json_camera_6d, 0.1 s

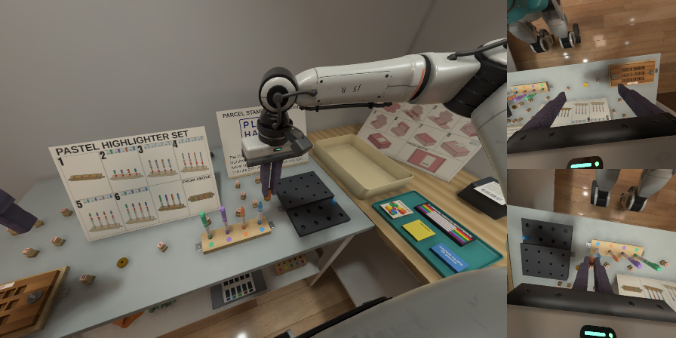R 42 58 461, 0 75 67, -95 21 -23, 12. L -398 91 226, 0 74 67, -94 22 -24, 128. Base. Head -19 42. Camera 1312, 0 -74 -67
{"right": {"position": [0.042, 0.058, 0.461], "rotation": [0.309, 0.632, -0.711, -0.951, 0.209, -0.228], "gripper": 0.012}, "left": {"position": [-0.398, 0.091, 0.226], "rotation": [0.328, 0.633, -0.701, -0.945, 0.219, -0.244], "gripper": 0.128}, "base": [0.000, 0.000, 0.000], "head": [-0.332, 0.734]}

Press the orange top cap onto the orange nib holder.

{"right": {"position": [-0.001, 0.059, 0.445], "rotation": [0.309, 0.633, -0.710, -0.951, 0.203, -0.233], "gripper": 0.000}, "left": {"position": [-0.399, 0.091, 0.226], "rotation": [0.328, 0.633, -0.701, -0.945, 0.220, -0.243], "gripper": 0.128}, "base": [0.000, 0.000, 0.000], "head": [-0.329, 0.733]}
